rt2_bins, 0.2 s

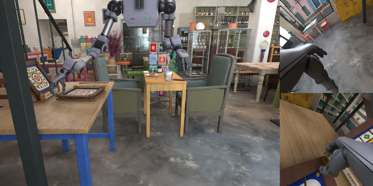R 504 -519 833, 0 0 -100, 68 -73 0, 41, tips 15 19 124, 23 75 125, 5 75 126, -11 41 62, -27 39 56. L 280 320 983, 0 0 -100, -86 -50 0, 96, tips 15 12 123, 26 -105 124, 5 -106 125, -16 -106 122, -40 -102 103. Base. Camera 1601 232 1162, -95 -15 -27, -16 99 -1

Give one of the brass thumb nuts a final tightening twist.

0 128 128 128 128 128 128 150 128 129 128 128 128 128 128 128 128 128 128 129 128 128 129 128 128 128 128 128 128 0 128 128 128 128 128 128 128 128 128 128 128 128 128 128 128 128 128 128
